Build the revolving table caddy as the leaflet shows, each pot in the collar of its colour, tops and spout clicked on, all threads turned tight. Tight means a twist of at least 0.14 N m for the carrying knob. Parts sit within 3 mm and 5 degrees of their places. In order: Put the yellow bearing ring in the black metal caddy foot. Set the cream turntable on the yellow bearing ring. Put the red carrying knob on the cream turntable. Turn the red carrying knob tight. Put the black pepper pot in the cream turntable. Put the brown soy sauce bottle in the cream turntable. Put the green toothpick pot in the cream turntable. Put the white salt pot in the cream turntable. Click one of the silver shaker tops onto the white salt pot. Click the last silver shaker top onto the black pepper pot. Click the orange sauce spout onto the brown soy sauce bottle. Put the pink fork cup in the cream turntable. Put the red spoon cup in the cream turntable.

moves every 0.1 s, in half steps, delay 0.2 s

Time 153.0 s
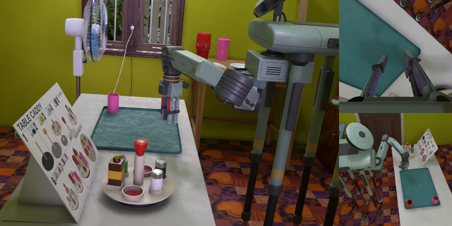C517 R510613614500600499554499416040e550557533

R508510600503536499500e399510565
R507510602502536501500e392528575
R505510601502536501500e404518583
R507510602502538501500
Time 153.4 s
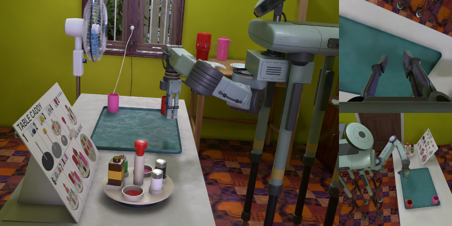C517 R511615637500600499529499404040e527558548

R509510603502538501500
R509510603500536500500
R506510604502536501500
R507512602502538501500
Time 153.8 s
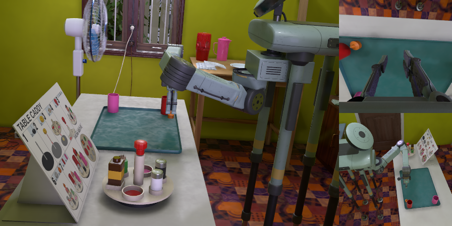C517 R512617659500600499501499400040e509558570

R508514598502536501500
R506514593502534501500
R504514575502528501500
R502514549502518501500
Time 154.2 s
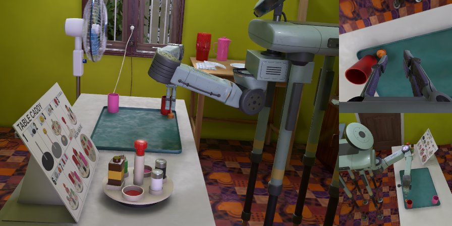C517 R514620681500600499473499404040e500560592

R500508523502508501500
hold
hold
hold
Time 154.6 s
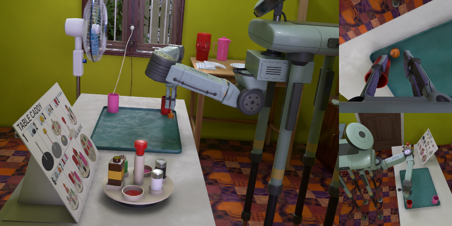C517 R514622688500600499465499406040e498561599

hold
hold
R500500500
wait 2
R500520500500502500500
R500540500500504500500
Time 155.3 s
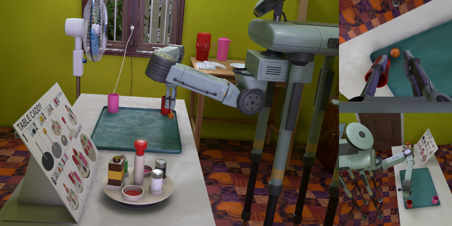C517 R514622688500600500465500406040e498561599

R500550500
R500548500
R500536500
R500518500
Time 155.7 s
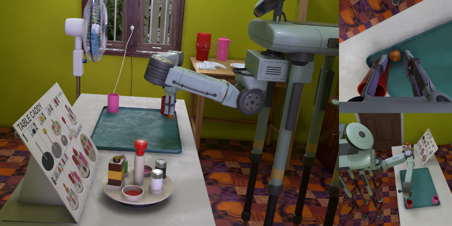C517 R514632688500600500463500407040e497566600

R500506500
hold
hold
R500500500500500500460
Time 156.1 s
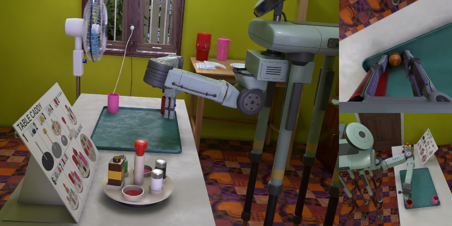C517 R514635688500600500463500407040e497567600

hold
hold
hold
hold
hold
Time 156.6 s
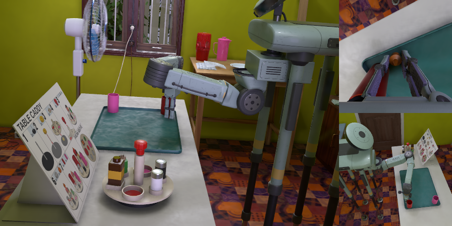C517 R514635688500600500463500407029e497567600

hold
hold
R500476500
R498452495500498500500
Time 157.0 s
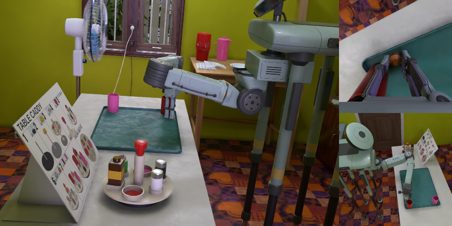C517 R514635688500600500463500407028e497567600

R490440467500488500500
R480442434500478500500
R473456412500472500500
R471474399498466499500
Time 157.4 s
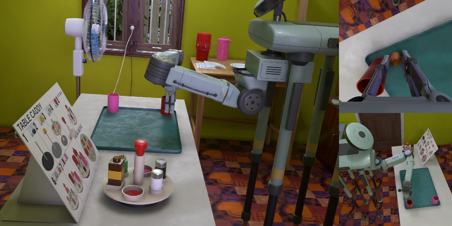C517 R512624683499600500469500405028e500561591

R471484395499464497500
R470486397501464498500
R469488394498464499500
R469488394498464499500
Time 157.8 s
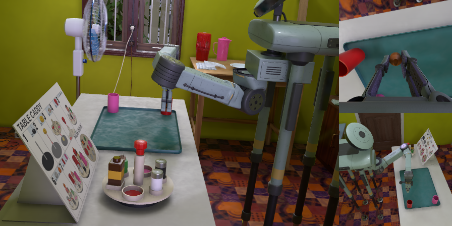C517 R507618661500600501494501400028e510560567

R468488396498464499500e570496414
R470488397498466499500
R469486394498464499500
R468486396498464499500
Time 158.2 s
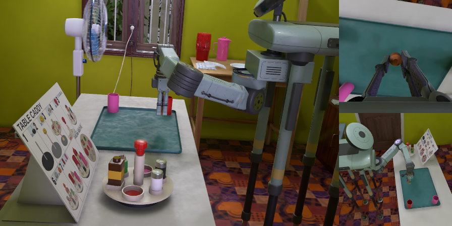C517 R500615638500600501522501402028e525560548

R468488396497464501500
R469488394497464501500
R469486394500464500500
R468486396500466500500
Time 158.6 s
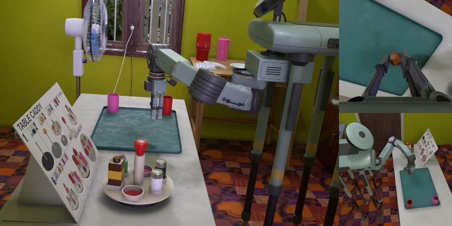C517 R493612611500600500550500414028e542562536

R470488397498466499500
R468488396498464499500
R470486398497464501500
R470486398497464501500e537490490
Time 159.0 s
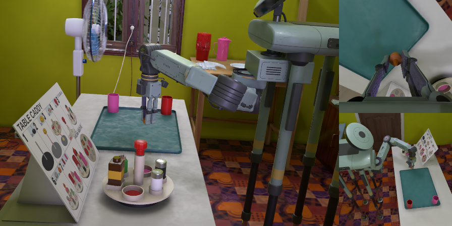C517 R487609588501600501572500430028e554563530

R469486394497464501500e532490492
R468488396500466500500e523494495
R470488398500466500500e516496497
R470486398497464501500
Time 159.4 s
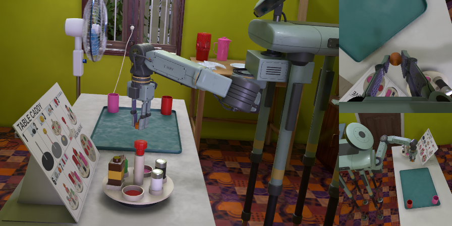C517 R481606568500600501586500449028e561562528

R468486396497464501500
R470488398497466501500
R470488398497466501500
R471486395498464499500
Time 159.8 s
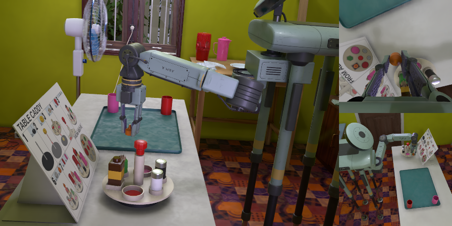C517 R475603545500600501597500474028e561561528

R473486393498462499500
R476486397497464501500
R488486394497464501500
R500488403497466501500
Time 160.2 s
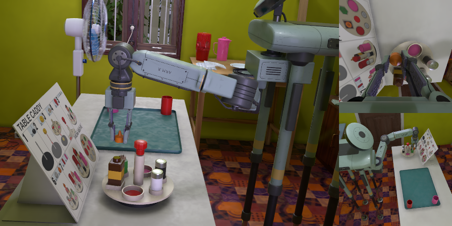C517 R469600518501600501600499505028e556560530

R509496425497472501500
R514506454497482501500
R507508479
hold
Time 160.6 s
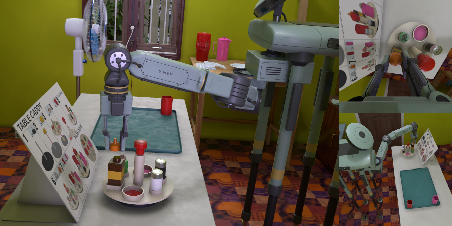C517 R471599502500600501597500525028e554561530

hold
R499500502
hold
hold
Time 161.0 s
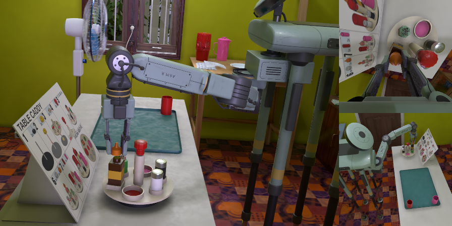C517 R472600501500600500596500526028e554561530

hold
R500510500
R502520501
R503524499
R501522498
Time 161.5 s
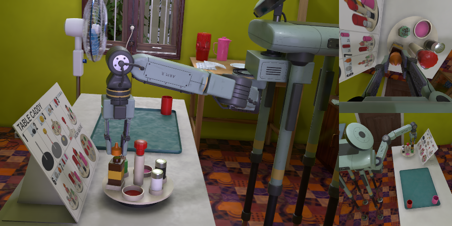C517 R472602501500600500597500526028e555562530

R500522500
R500522500
R500520500
R500526500
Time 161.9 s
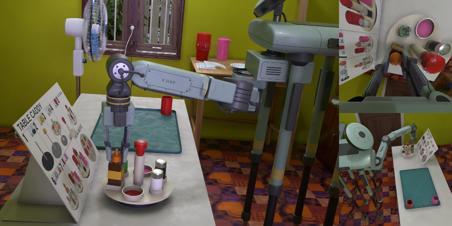C517 R472606501500600500597500526028e556564529

R498528499
hold
hold
R499514497
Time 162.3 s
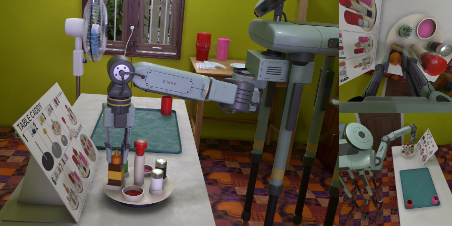C517 R472606501499600500597501526028e556564529

R499504497
R501492498
R500484500
R500486500
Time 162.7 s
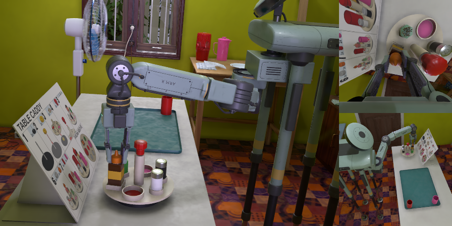C517 R472606501500600500597500526028e556564529

hold
hold
R500508500
R500514500
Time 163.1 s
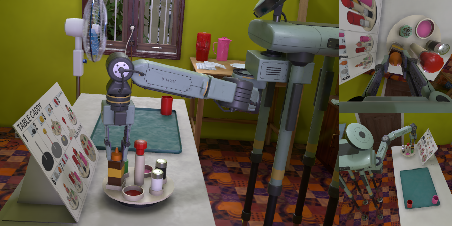C517 R472604501500600500596500526028e555563529

R500510500
R500502500500498500512
hold
R500500500500500500500
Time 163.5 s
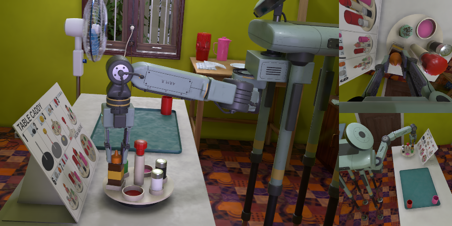C517 R472606501500600500596500527030e556564529

R500500500
hold
hold
R500478500
R499450504
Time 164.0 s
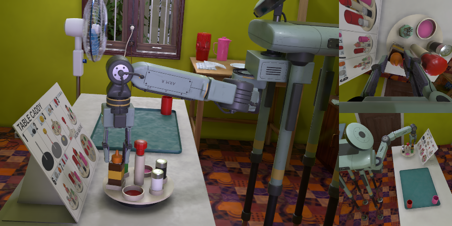C517 R472606501500600500596500527040e556564529

R497426520
R495418539500500500530
R492436567
R489466592
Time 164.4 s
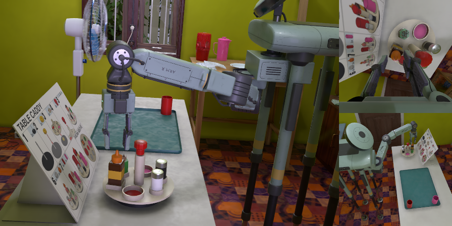C517 R471592505500600500596500527041e554557532

R487492604
R487508604
R487512605
R487514605
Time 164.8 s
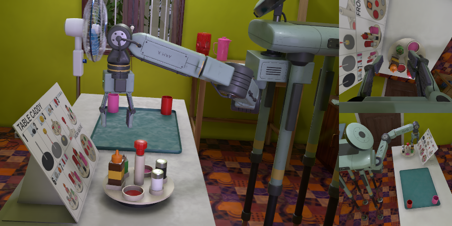C517 R468588527500600499596501527070e555553533

R486514607
R486514607
R485512605
R487512605
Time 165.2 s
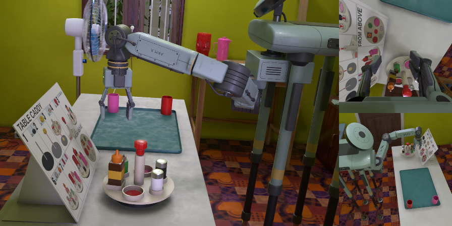C517 R465591550500600499596500527070e551553535

R486512609
R486512607
R487512605
R486512607
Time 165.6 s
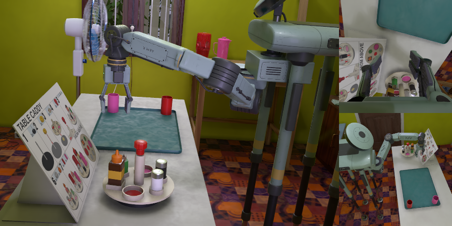C517 R461593573500600500596500527070e543551539

R487512604e455490537
R487514605e453488543
R487512605e443510542
R486512607e436526544
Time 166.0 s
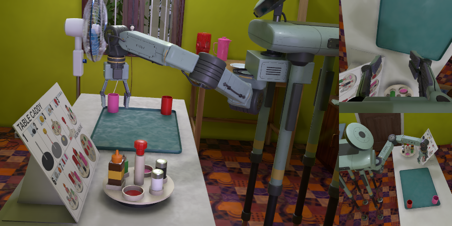C517 R457597600500600500596500527070e532549548

R487512604e443518550
R487512604
R487512604
R485512605
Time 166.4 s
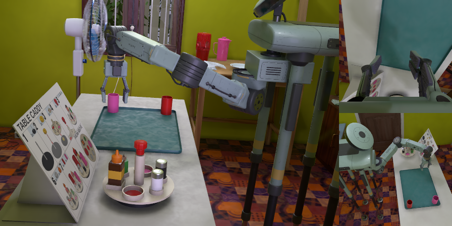C517 R454599623500600500596500527070e519553559

R486512607
R487512604
R487512605
R486512607
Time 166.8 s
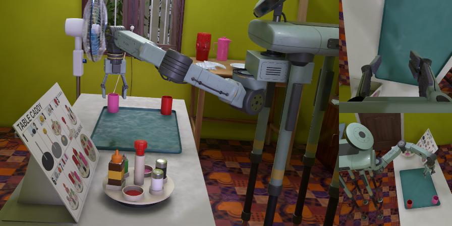C517 R451602644500600500596500527070e509553575

R487512605
R487512605
R487512605
R487514605
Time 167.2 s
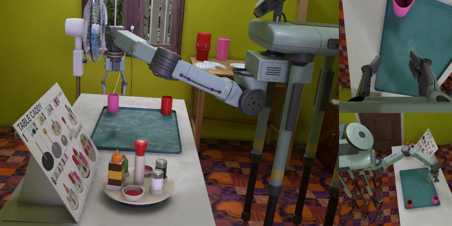C517 R448604667500600500596500527070e501556595

R486514603
R487516599
R489518575
R493518546
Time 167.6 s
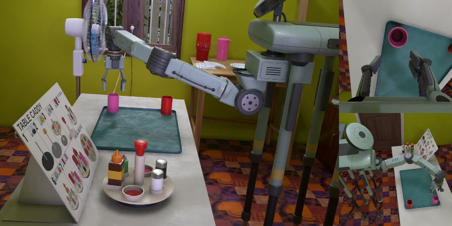C517 R445607690501600500596500527070e498560619

R495510521
R498504506
hold
hold
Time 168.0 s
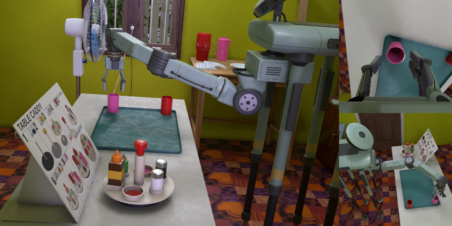C517 R443610696500600500596500527070e499562626

hold
hold
R500516500
R500532500
R500540500
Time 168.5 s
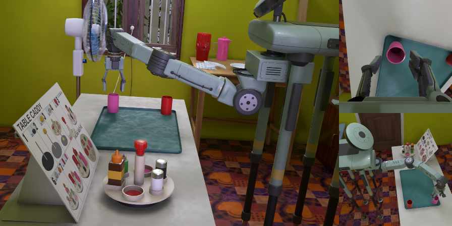C517 R443610696500600500596500527070e498562625

R500536500
R500526500
R500514500
hold
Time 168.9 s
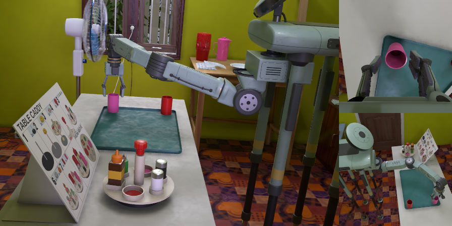C517 R443618696500600500596500527070e497566624

hold
R500500500500500500460
R500500500500500500460
R500500500500500500460
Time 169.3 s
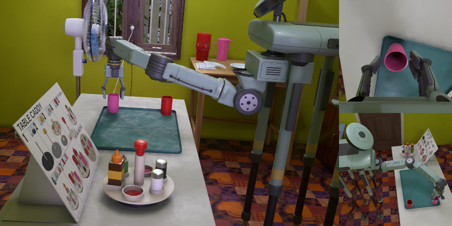C517 R443619696500600500596500527070e497566624

R500500500500500500460
R500500500500500500460
R500500500500500500490
R500500500500500500490
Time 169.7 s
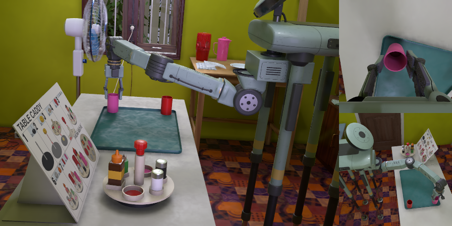C517 R443619696500600500596500527053e497566624

R500500500500500500490
hold
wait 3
R500478500
R503454492
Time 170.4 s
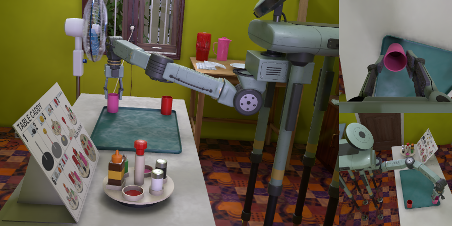C517 R443619696500600500596500527052e497566624

R511446463500498500500
R518454430500494500500
R522464406501492498500
R525476397499490497500
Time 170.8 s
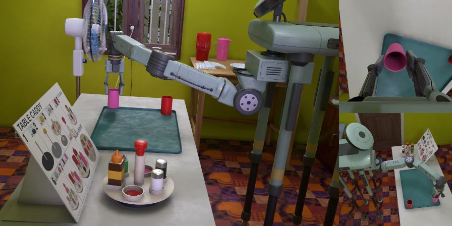C517 R445610691499600500596501528052e498560615

R525486397499490497500
R527490397499492497500
R528492395499492497500
R528494395499490497500
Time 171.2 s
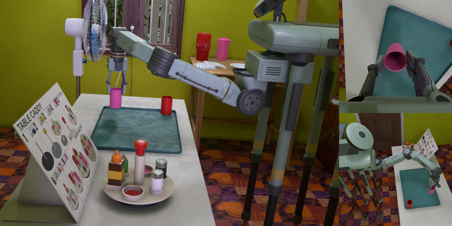C517 R451605669499600500594501535052e502555591

R526494393501490498500
R525494397501490498500
R526494395499490497500e543508413
R526494395499492497500e542522415
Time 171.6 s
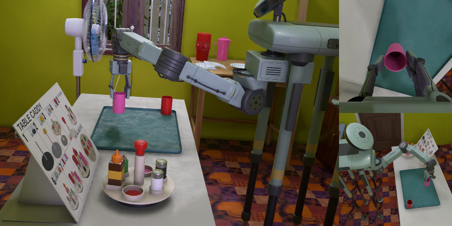C517 R458604643499600501591501542052e511553570

R526496395499492497500e549518420
R526496395498490499500
R528494395500490500500
R528494395501490498500
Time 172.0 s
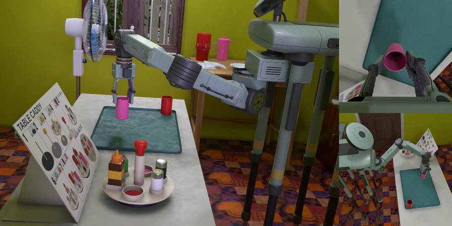C517 R463603623500600500588500547052e523556553

R525496397499490497500
R525496398498492499500
R526494395500492500500e573498453
R528494395501490498500e575494460
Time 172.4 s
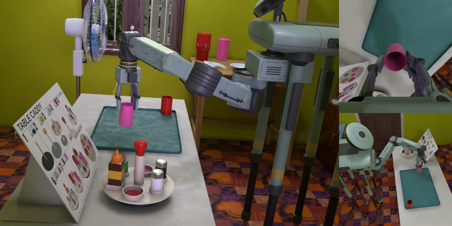C517 R470601600500600500585500553052e538557539

R527494397499490497500
R525494398498492499500
R526494395498490499500
R525494398500490500500
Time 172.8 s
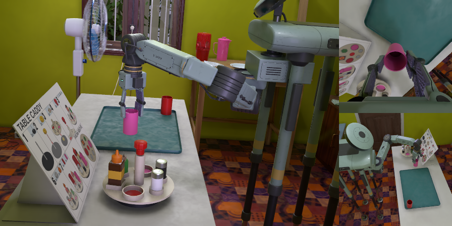C517 R476600577500600500581500559052e554558531

R525494397500492500500
R526496393498492499500
R528498395498490499500
R527502397498490499500
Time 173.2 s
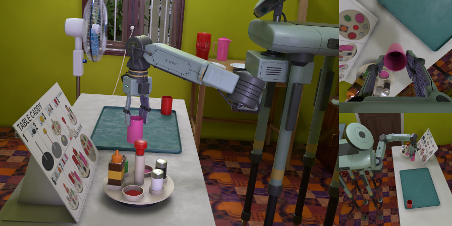C517 R482599555500600501577500564052e567560527

R525506398498492499500
R523512404500492500500
R519520428500494500500e531502496
R512524460498496499500e520496498
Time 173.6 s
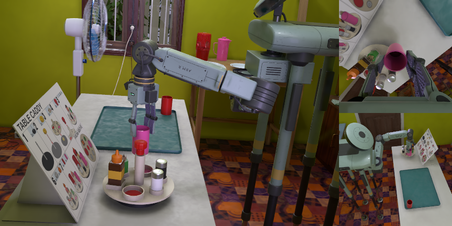C517 R489600530500600501571499570052e576563525

R503514484
hold
R500500500
hold
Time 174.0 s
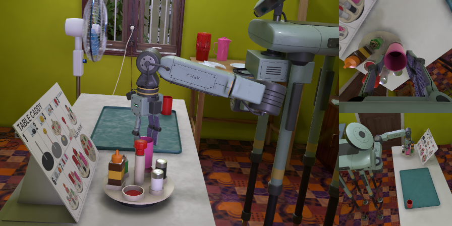C517 R491603524500600500570500571052e578563525

hold
R500510500
R502520501
R502522501
R500520500
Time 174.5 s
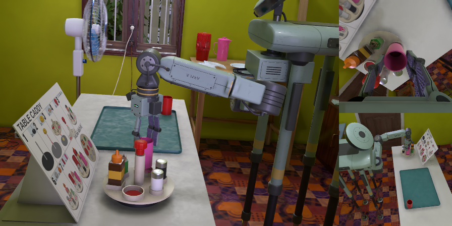C517 R491605524500600500570500571052e579564524

R500520500
R500518500
R500512500
hold
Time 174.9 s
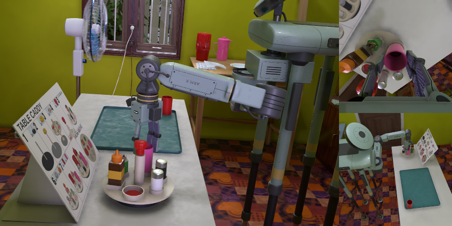C517 R491610524500600500570500571052e579566524

hold
R500502500500500500512
hold
hold
